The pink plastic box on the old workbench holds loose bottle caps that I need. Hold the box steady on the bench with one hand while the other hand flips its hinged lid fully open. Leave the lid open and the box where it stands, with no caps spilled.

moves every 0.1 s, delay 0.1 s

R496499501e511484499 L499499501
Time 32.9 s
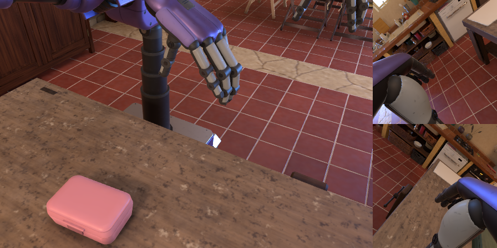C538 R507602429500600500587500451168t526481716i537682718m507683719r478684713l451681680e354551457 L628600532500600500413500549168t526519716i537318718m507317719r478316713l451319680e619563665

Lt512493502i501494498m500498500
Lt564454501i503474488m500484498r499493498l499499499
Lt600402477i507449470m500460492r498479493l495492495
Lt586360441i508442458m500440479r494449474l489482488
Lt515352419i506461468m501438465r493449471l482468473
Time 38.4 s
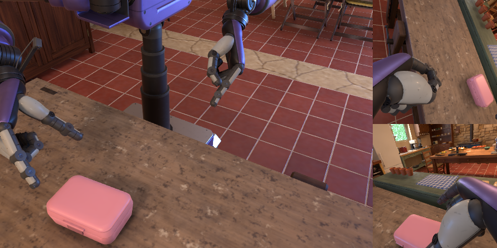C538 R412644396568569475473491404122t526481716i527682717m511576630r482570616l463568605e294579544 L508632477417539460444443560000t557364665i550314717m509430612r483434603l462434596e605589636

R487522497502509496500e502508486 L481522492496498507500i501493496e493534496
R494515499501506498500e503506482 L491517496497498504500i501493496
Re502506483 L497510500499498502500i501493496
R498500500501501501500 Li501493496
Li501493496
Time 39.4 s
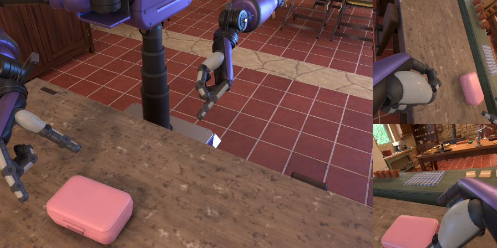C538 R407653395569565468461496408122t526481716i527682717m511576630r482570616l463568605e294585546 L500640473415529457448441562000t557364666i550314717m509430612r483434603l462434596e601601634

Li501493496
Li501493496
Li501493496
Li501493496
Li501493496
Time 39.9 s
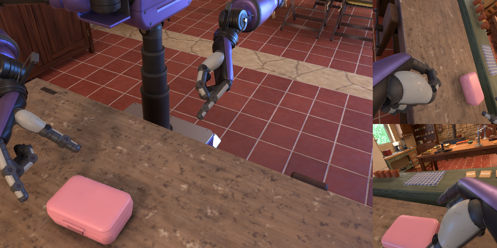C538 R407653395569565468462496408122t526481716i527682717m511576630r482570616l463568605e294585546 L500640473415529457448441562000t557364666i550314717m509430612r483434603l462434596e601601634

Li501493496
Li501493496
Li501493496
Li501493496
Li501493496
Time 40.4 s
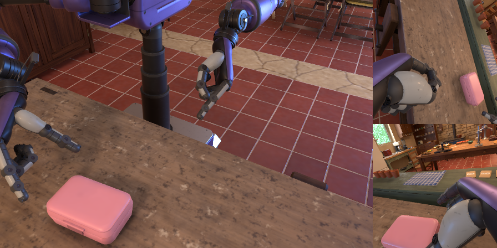C538 R407653395569565468462496408122t526481716i527682717m511576630r482570616l463568605e294585546 L500640473415529457448441562000t557364666i550314717m509430612r483434603l462434596e601601634

Li501493496
Li501493496
Li501493496
Li501493496
Li501493496
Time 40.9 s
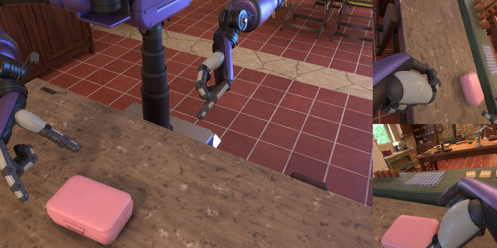C538 R407653395569565468462496408122t526481716i527682717m511576630r482570616l463568605e294585546 L500640473415529457448441562000t557364666i550314717m509430612r483434603l462434596e601601634

Li501493496
Li501493496
Li501493496
Li501493496
Li501493496
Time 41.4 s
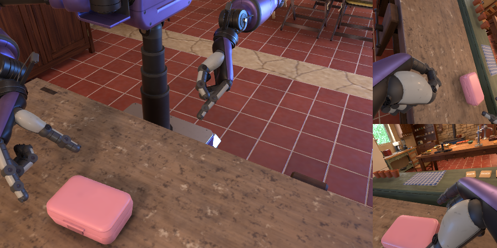C538 R407653395569565468462496408122t526481716i527682717m511576630r482570616l463568605e294585546 L500640473415529457448441562000t557364666i550314717m509430612r483434603l462434596e601601634

Li501493496
Li501493496
Li501493496
Li501493496
Li501493496
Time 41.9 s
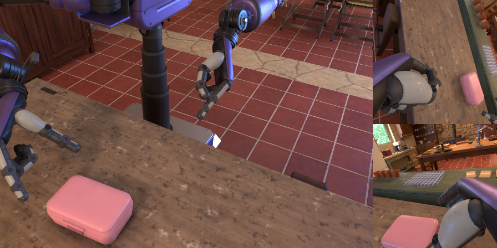C538 R407653395569565468462496408122t526481716i527682717m511576630r482570616l463568605e294585546 L500640473415529457448441562000t557364666i550314717m509430612r483434603l462434596e601601634

R501510499 Li501493496
R504524497 Li501493496
R506536495501500500500 Li501493496
R508540494 Li501493496
R511540494500500501500e510541472 Li501493496
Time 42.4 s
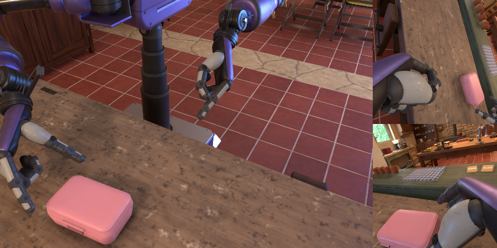C538 R410665393569565469462496408122t526481716i527682717m511576630r482570616l463568605e295593543 L500640473415529456448441562000t557364666i550314717m509430612r483434603l462434596e601601634

R512540493e510530468 Li501493496
R511531494e511522468 Li501493496
R508520496e509518475 Li501493496
R504508499501501501500e506509480 Li501493496
Re505504483 Li501493496
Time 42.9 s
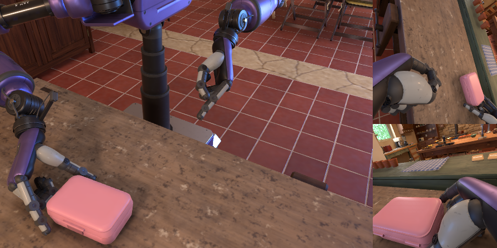C538 R416682389569565469463496407122t526481716i527682717m511576630r482570616l463568605e298608535 L500640473415529457448441562000t557364666i550314717m509430612r483434603l462434596e601601634

Li501493496
Li501493496
Li501493496
Li501493496
Li501493496
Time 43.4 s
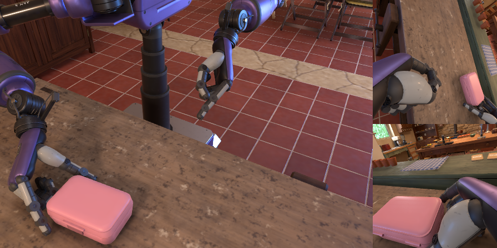C538 R416682389568566469462496408122t526481716i527682717m511576630r482570616l463568605e298608534 L500640473415529457448441562000t557364666i550314717m509430612r483434603l462434596e601601634

R498499501 Li501493496
Li501493496
Li501493496
R499499500 Li501493496
Li501493496
Li501493496
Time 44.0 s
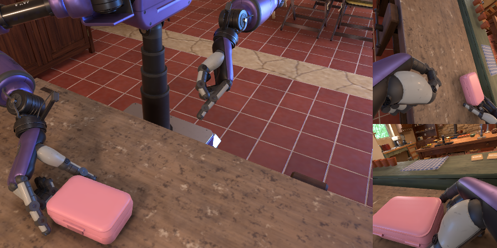C538 R415682389568566469462496408122t526481716i527682717m511576630r482570616l463568605e298608534 L500640473415529457448441562000t557364666i550314717m509430612r483434603l462434596e601601634

Li501493496
Li501493496
Rt500501501i500495502 Li501493496
Rt500510501i500482502 Li501493496
Rt500511501i500481502 Li501493496
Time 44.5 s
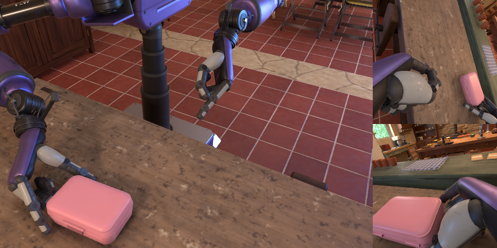C538 R415682389568566469462496408119t526482716i527679718m511576630r482570616l463568605e298608534 L500640473415529457448441562000t557364666i550314717m509430612r483434603l462434596e601601634

Rt500514501 Li501493496
Rt499513500i499489500 Li501493496
Rt499513500i499488500 Li501493496
Rt499513500i500497500 Li501493496
Rt499503500i500499500 Li501493496
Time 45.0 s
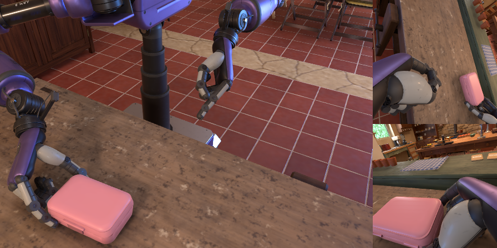C538 R415681389568566469462497408088t527501717i526655719m511576630r482570616l463568605e298608534 L500640473415529457448441562000t557364666i550314717m509430612r483434603l462434596e601601634

Rt499515502i501486501m500500497r500500497l501501497 Li501493496
Rt500526501i502471500m500499494r500500495l501501495 Li501493496
Rt501534500i503465499r500500495 Li501493496
Rm500500494r500500495l501501496 Li501493496
Rt500535499i502466498m500500494r500501495l501501496 Li501493496
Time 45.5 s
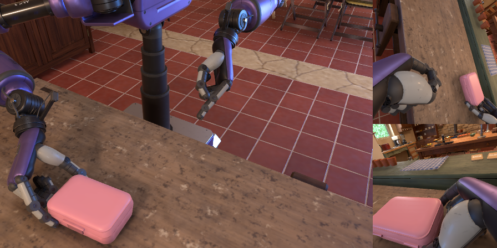C538 R415681389568566470462497408085t527504718i526655720m511575624r483570611l463569600e298607534 L500640473415529457448441562000t557364666i550314717m509430612r483434603l462434596e601601634

Rm500500494r500501495l501501496 Li501493496
Rm501500495r500501495l501501496 Li501493496
Rm501500495r500501495l500501496 Li501493496
R501500502499498500500m500500495r500501495l500501496 L498501501i501493496
R505499505499496500500m500501496r499501496l500501496 L498504501i501493496
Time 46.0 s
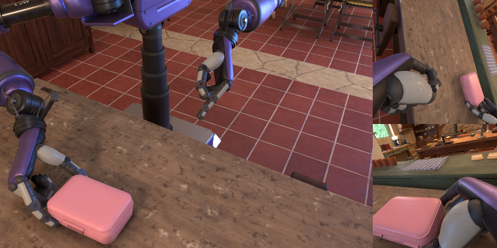C538 R416681389568566470462497407085t527504718i526655719m512576615r483571603l463571593e298607534 L500640473415529457448441562000t557364666i550314717m509430612r483434603l462434596e601601634

R510499509500492500500m500502497r499502497l500501497 L498508500i501493496
R514499512500488500500 L498510500i501493496
R517499513500484500500m500502498r500502498l500501499 L498513499i501493496
R520499515500482501500r500502498l500501499 L497515499i501493496
R522499516500482501500 L496516499i501493496
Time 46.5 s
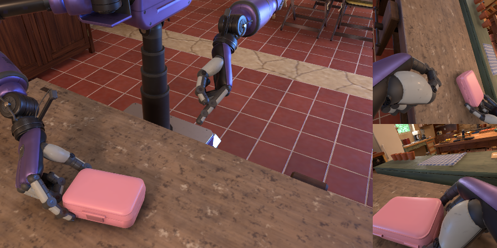C538 R423681396573566486484497401086t527504718i526655719m511578610r483573599l461573590e298595528 L500646473415529457449441562000t557364666i550314717m509430612r483434603l462434596e600604633

R523499517500482500500 L497516499i501493496e496511498
R523499517499482500500 L496516498i501493496e496510498
R523499516500481500500 L495516497i501493496e495512498
R524499516500481500500 L494515497i501493496
R525500516500481500500 L494514497i501493496
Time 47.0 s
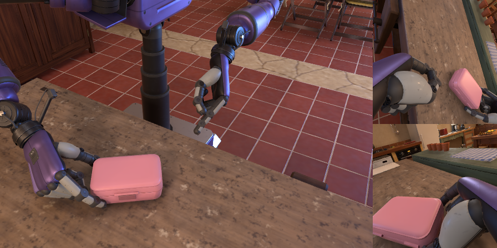C538 R437681406573567512520496402087t527504718i526655719m511579610r483574598l461573589e304572508 L498655471414529457449441562000t557364666i550314717m509430612r483434603l462434596e598610632

R525500517500482500500 L493514496i501493496
R524500516500482500500e531488455 L491513495i501493496
R523501515500483500500e529495459 L491511495i501493496
R520501514500485500500 L491508495i501493496e490515495
R515501511500489500500 L491505496i501493496e490518496
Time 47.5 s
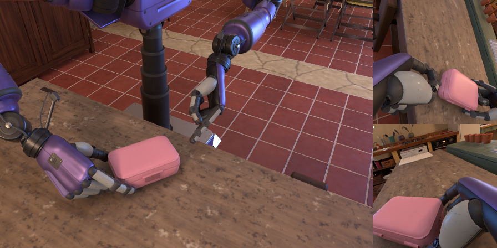C538 R450681416564567537552497415087t527504718i526655719m511579610r483574598l461573589e318561488 L495662468414529457449441562000t557364666i550314717m509430612r483434603l462434596e594615629

R511501508500492499500 L493503498i501493496e492517498
R506501505499496499500 L496500499i501493496e495512500
R502501502499499500500 Li501493496
Li501493496
Li501493496
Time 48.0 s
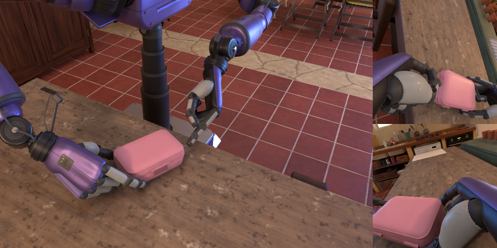C538 R454681420560567544561497421087t527504718i526654719m511579610r483574598l461573589e323560481 L492664466415529457448441562000t557364666i550314717m509430612r483434603l462434596e591621628

Li501493496
Li501493496
Li501493496
L498499502i501493496
Li501493496
Li501493496
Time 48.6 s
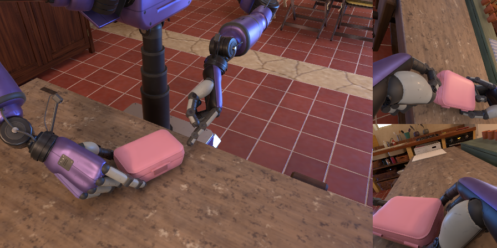C538 R454681420560567544561497421087t527504718i526654719m511579610r483574598l461573589e323560481 L492663466415529457448441562000t557364666i550314717m509430612r483434603l462434596e591621628

Li501493496
Li501493496
L496499499i501493496
L489499494i501493496
L484500490i501493496
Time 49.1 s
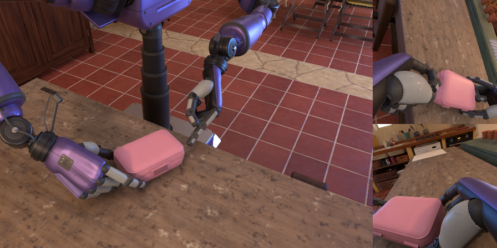C538 R454681420560567544561497421087t527504718i526654719m511579610r483574598l461573589e323560481 L492663466415529457448441562000t557364666i550314717m509430612r483434603l462434596e590621628

L484500491i501493496
L488499493i501493496
L492499496500499500500i501494496
L492499497i501493496
L493498499i502495495
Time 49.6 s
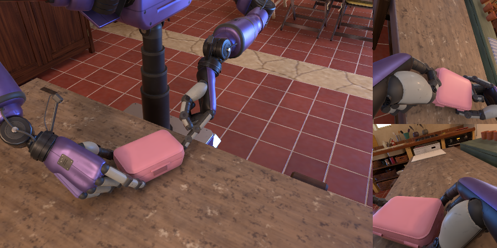C538 R454681420560567543561497421087t528504718i525654719m511579610r483574598l461573589e323560481 L486663462415529456448440561000t557364666i549312716m509430612r483434603l462434596e585621623

L495496501i502496496
R500501502500499500500 L496494501i502497496
L496493502e501496499
L497492502i501498498
L497491503i502496498
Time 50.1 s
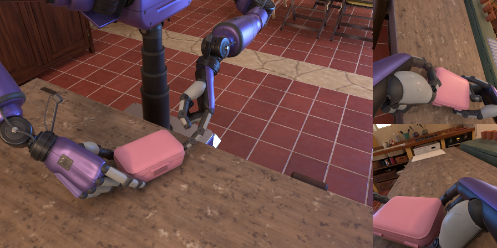C538 R454681420560567544561497421087t528504718i526654719m511579610r483574598l461573589e323560481 L485661461415529456448440561000t557364666i550305709m509430612r483434603l462434596e585620622

L497490503i502496498
L497490503i499505503
L497489504i498506505
L496488505i498506504
L495486506i500502502e504494501
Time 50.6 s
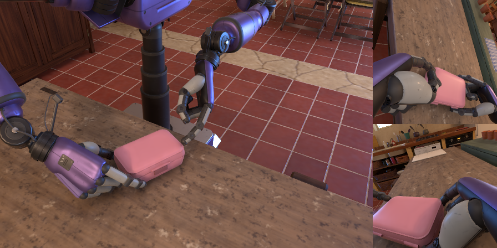C538 R454682420560567544561497421087t528504718i526654719m511579610r483574598l461573589e323560481 L484656462415529456448440561000t557364666i551306711m509430612r483434603l462434596e586618622

L494485507e504493501
L493484509e504494502
L491483511e505495503
L489483513
L487484516
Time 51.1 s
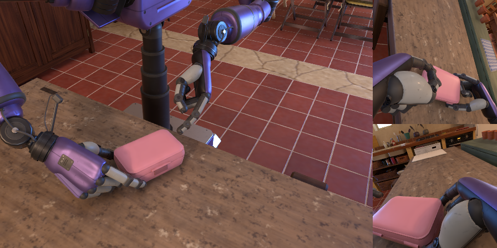C538 R454682420560567544561497421087t528504718i526654719m511579610r483574598l461573589e323560481 L481647466415529456448441561000t557364666i551308713m509430612r483434603l462434596e588613623

L485485518
L484487519
L483489520e506499506
L482492522e506499506
L483496522e506503507
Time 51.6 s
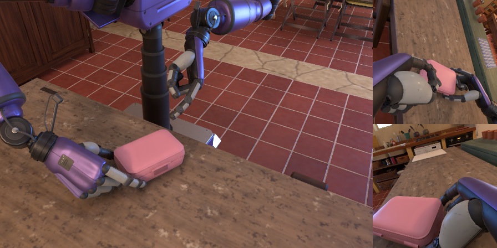C538 R454682420560567544561497421087t528504718i526654719m511579610r483574598l461573589e323560481 L475640476416529455447441561000t557364666i551308713m509430612r483434603l462434596e590611624

L485499522e506506508
L487502521e507507509
L490503521e507508510
L494504520e510507513
L498504517e511504513
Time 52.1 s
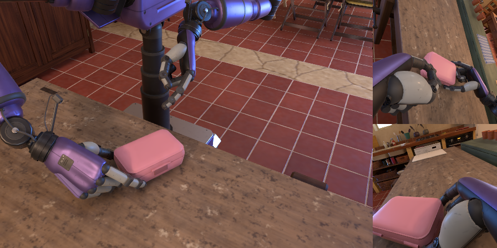C538 R454682420560567544561497421087t528504718i526654719m511579610r483574598l461573589e323560481 L468639487416529455447441561000t557364666i551308713m509430612r483434603l462434596e592614627

L499504511
L499502504
hold
hold
hold
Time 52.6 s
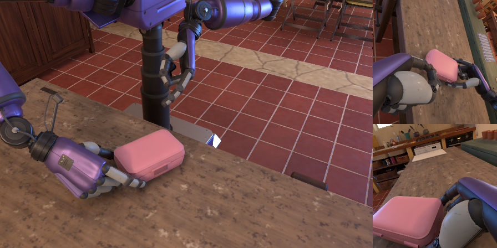C538 R454682420560567544561497421087t528504718i526654719m511579610r483574598l461573589e323560481 L468640492415529456448441561000t557364666i551308713m509430612r483434603l462434596e594615630

hold
L499500500
hold
hold
L510506493
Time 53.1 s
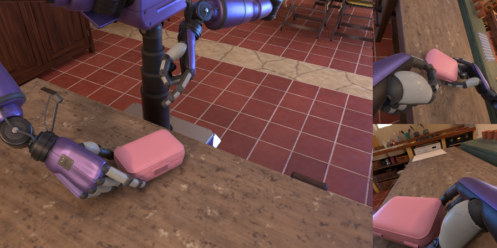C538 R454682420560567544561497421087t528504718i526654719m511579610r483574598l461573589e323560481 L468640492415529457449440562000t557364666i551308713m509430612r483434603l462434596e594615630

L521512484
Rt499534500r499501500 L530517478500500500500e507502509
L534519476e506501508
L535522476e505504507
L534526477e502507505
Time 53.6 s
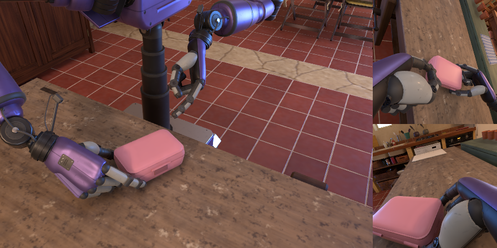C538 R454681420560567544561497421087t528504718i526654719m511579610r482575598l461573589e323560481 L479646483414529457449440562000t557364666i551308713m509430612r483434603l462434596e596615631

L530529476e497510501
L522529476e492512496
L505525478e486512490
L490516481e482511486
L482507485e482507484
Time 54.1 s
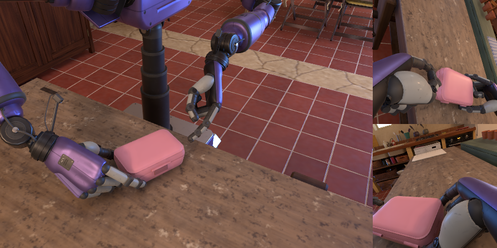C538 R454681420560567544561497421087t527504718i526654719m511579610r482575598l461573589e323560481 L492662469413528459451440563000t557364666i551308713m509430612r483434603l462434596e593619629

L481502487e484503485
L485499490e487502489
L489499493e490501492
L491500497i500501500
L493500499
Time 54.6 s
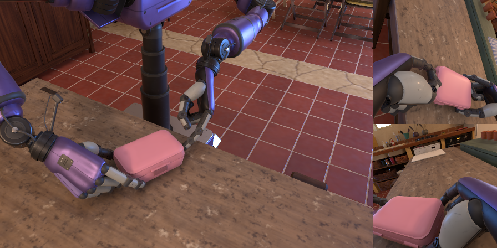C538 R454681420561567543561497421087t527504718i525654719m511579610r482575598l461573589e323560481 L485663462415529456448440561000t557364666i550307712m509430612r483434603l462434596e585620623

R500501501
hold
Li501502501
L494499501
L493498500i502502501
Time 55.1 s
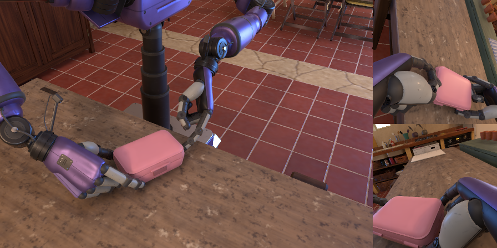C538 R454681420561567543560497420087t527503718i525654719m511579610r482575598l461573589e323560482 L484663462416530455446441560000t557364666i549307712m509430612r483434603l462434596e584620622

L493497500
Rt498535499i504467499 L494496501i502503501
L494494502i502504501
L494493502
L494492502i502504502
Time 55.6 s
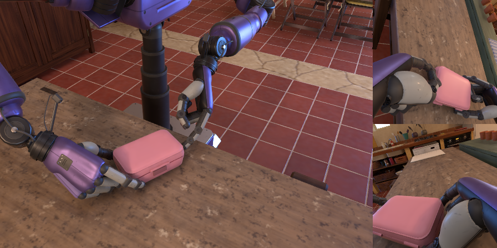C538 R454681419561567543560497420087t527504718i526654719m511579610r482575598l461573589e322560482 L484662462416530454446440560000t557364666i550306712m509430612r483434603l462434596e584619622

L493491502i502504502
L493490503
L492489503
L492488504
L491488505i501504501e503495501
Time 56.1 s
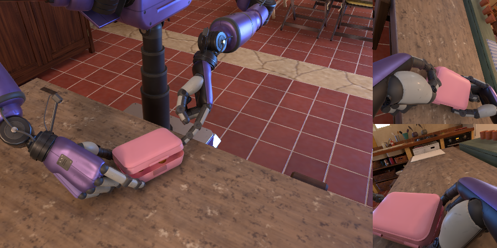C538 R454681419561567543560497420087t527504718i526654719m511579610r482575598l461573589e323560482 L483657462416530454446441560000t557364666i551307712m509430612r483434603l462434596e585617622

L491487506e503494500
L490485507i501504501e503495501
L488484509e504495502
L487483512
L486483515i500503501
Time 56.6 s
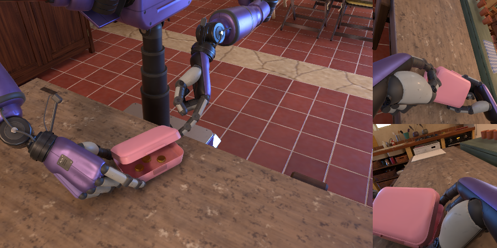C538 R454681420560567544561497421087t526504718i527654720m511579610r482575598l461573589e323560481 L481650465416530454446441560000t557364666i551308712m509430612r483434603l462434596e587613622

L485483516
Rt501535500 L484485517
L483487519i499503501
L482490521e507500507
L481492523i499502501e507500507
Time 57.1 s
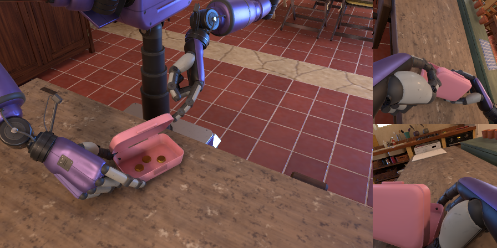C538 R454681420560567545562498421087t527504718i527654720m511579610r482575598l461573589e323560481 L476641474417530454446441560000t557364666i551309712m509430612r483434603l462434596e589611623

L481495523e507503508
L482498523e506506508
L485501522i500500501e507507509
L488503521e508507510
L493504519i500499500e509507512
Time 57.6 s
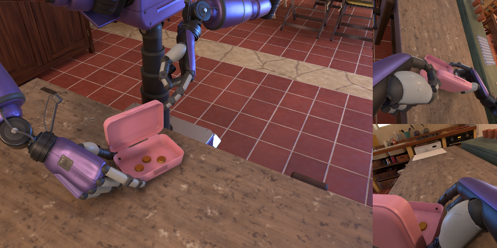C538 R454682420560567545562498421087t527504718i527654720m511579610r482575598l461573589e324560480 L468638486416529454446441560000t557364666i550310713m509430612r483434603l462434596e591612626

L496504518i500499499e510506513
L497503512i500498499e508503510
hold
hold
Rt502535499i501467498 L499500501
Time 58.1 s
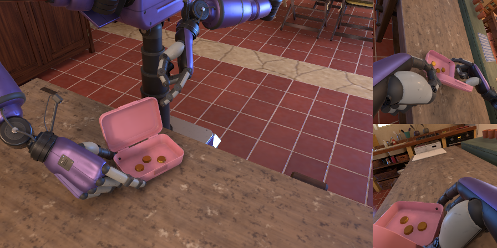C538 R454682420560567545562498421087t527504718i527654720m511579610r482575598l461573589e324560481 L467640493415529455447441561000t557364666i551308713m509430612r483434603l462434596e594614629

hold
hold
R496500498499503499500 L508497507
R492500495499506500500 L518493514
R487500493499510500500 L529488521e527491529
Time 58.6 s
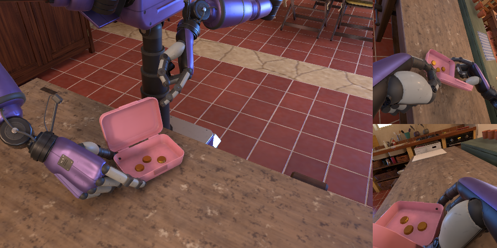C538 R454682420560567544561497421087t528503718i527654719m511579610r482575598l461573589e323560481 L468639494415529456448440561000t557364666i551308713m509430612r483434603l462434596e595614630

R482499490500512500500 L535484523e531486535
R478499487500514500500 L538482523e532485539
R475499485500516500500 L539480523e530483539
R475498485500518500500 L539479522e528482539
R474498485500518500500 L538477521e525482539
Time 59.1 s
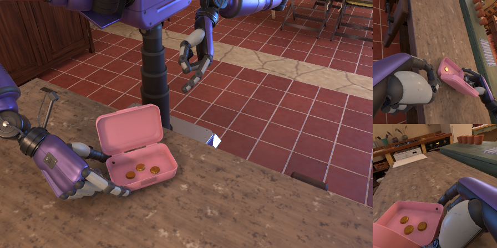C538 R445682413569566529541497409087t528504718i526654719m511579610r482575598l461573589e314563493 L488631505416529455447441561000t557364666i550308713m509430612r483434603l462434596e609607646

R474499485500517500500 L537477519e522483538
R475499485499517500500 L535478518e519485536
R476499486500518500500 L530482515e515489531
R476499486500518500500 L524484512e511493525
R476500486500518500500 L513491507e506498515
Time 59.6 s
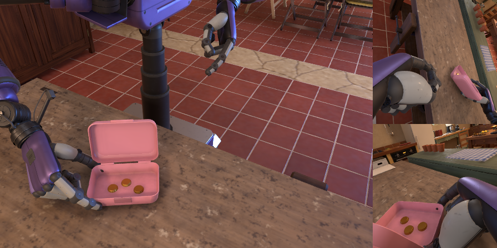C538 R432681403575566504508497400087t527504718i526654719m511579610r482575598l461573589e302576513 L508619515415529455448440561000t557364666i550308713m509430612r483434603l462434596e620598664

R477499485500517500500
R477500485500516500500
R479500486500515500500
R483500489500513500500 L499499501
R486500491500511500500
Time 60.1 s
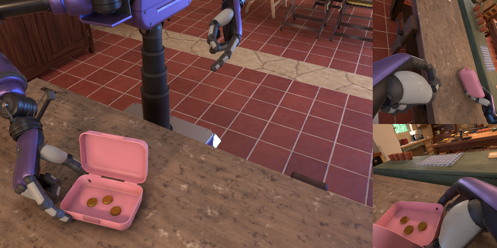C538 R419682393572566480476497403087t527504718i526654719m511579610r482575598l461573589e297598530 L511617516415529456448440561000t557364666i550308713m509430612r483434603l462434596e622596667

R489500493499508500500
R493500495500505500500
hold
R499500499
hold
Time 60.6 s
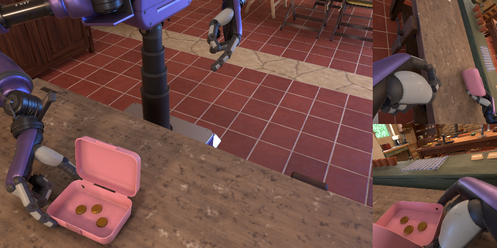C538 R414682389569566470463497407087t527503718i526654719m511579610r482575598l461573589e298608535 L512617516415529456448440561000t557364666i550308713m509430612r483434603l462434596e622596668

hold
hold
Rt501526501i501475500
Rt500509501i500492501
Rt500499500i500501500l500500501
